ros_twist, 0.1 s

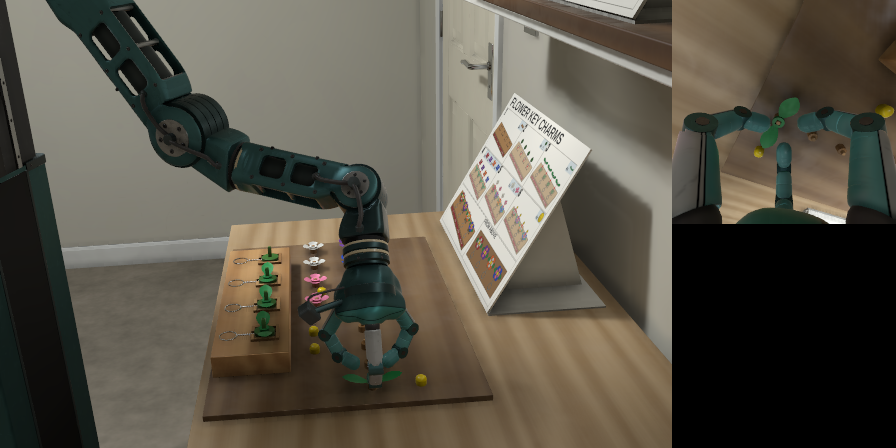R 537 -143 28, 0 0 -100, -26 97 0, 35, tips 0 -26 136, 22 13 136, -22 13 137. Base. Camera 707 -1031 592, -21 91 -36, 98 21 -5

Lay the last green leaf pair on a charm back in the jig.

twist: {linear: {x: 0.004, y: -0.001, z: -0.041}, angular: {x: 0.00, y: 0.00, z: 0.00}}
gripper: {position: 0.035}
thumb: {thumb_x: 0.000, thumb_y: 0.000, thumb_z: 0.000}
index: {index_x: 0.000, index_y: 0.000, index_z: 0.000}
middle: {middle_x: 0.000, middle_y: 0.000, middle_z: 0.000}
cmd_vel: {linear: {x: 0.000, y: 0.000}, angular: {z: 0.00}}
